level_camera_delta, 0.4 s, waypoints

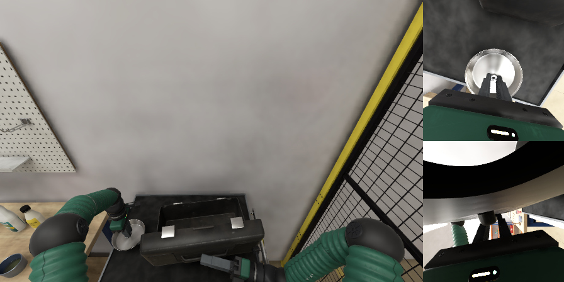R -23 659 255, -97 -7 21, -3 98 19, 22. L -398 821 434, 0 100 0, 12 0 -99, 15. Base. Camera 874, 0 56 83, 100 0 0

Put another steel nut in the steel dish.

R499500500499500501478 L499515500500500501519 B500500500
